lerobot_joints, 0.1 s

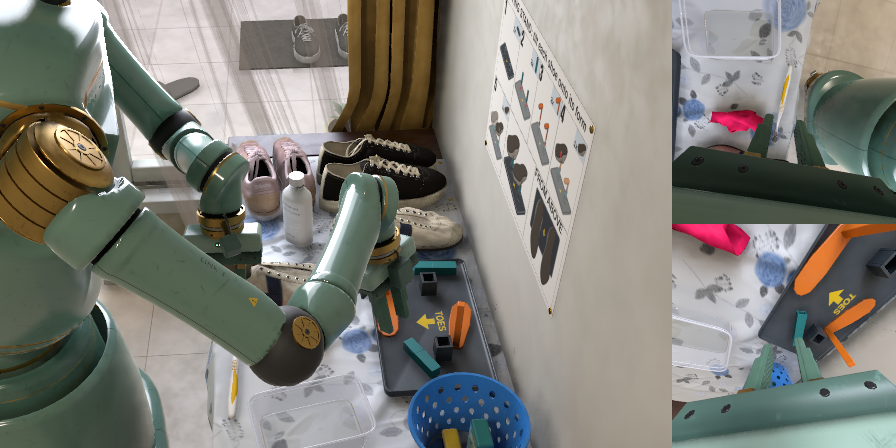R joints 65 25 -64 93 77 -121 -27, 572 -156 112, 16 -18 -97, 83 56 3, 30. L joints 50 5 -73 114 80 -124 27, 331 -83 141, -6 -26 -96, -97 23 0, 30. Torso joints 121. Base. Camera 242 -994 1028, 21 74 -63, 96 -28 0
{"right_j1.pos": 65.5, "right_j2.pos": 24.8, "right_j3.pos": -64.3, "right_j4.pos": 93.0, "right_j5.pos": 77.2, "right_j6.pos": -120.7, "right_j7.pos": -27.0, "right_grip.pos": 27, "left_j1.pos": 49.8, "left_j2.pos": 4.9, "left_j3.pos": -73.1, "left_j4.pos": 114.1, "left_j5.pos": 80.3, "left_j6.pos": -124.5, "left_j7.pos": 26.9, "left_grip.pos": 27, "t1.pos": 120.7, "forward.pos": 0.0, "left.pos": 0.0, "turn_left.pos": 0.0}

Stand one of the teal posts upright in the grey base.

{"right_j1.pos": 68.4, "right_j2.pos": 15.9, "right_j3.pos": -68.6, "right_j4.pos": 80.0, "right_j5.pos": 73.5, "right_j6.pos": -128.3, "right_j7.pos": -15.3, "right_grip.pos": 27, "left_j1.pos": 49.8, "left_j2.pos": 5.0, "left_j3.pos": -73.0, "left_j4.pos": 114.1, "left_j5.pos": 80.3, "left_j6.pos": -124.4, "left_j7.pos": 26.8, "left_grip.pos": 27, "t1.pos": 120.7, "forward.pos": 0.1, "left.pos": 0.1, "turn_left.pos": 0.0}
